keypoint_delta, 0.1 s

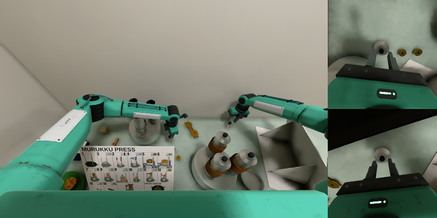R 507 658 495, -1 100 -1, 99 1 -11, 33. L 46 649 380, 1 100 1, 27 1 -96, 33. Base. Head 0 47. Camera 722, 0 73 68, 100 0 0

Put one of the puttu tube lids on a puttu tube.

R498499503501501499501501499 L496507499499500497499501497 B500500500
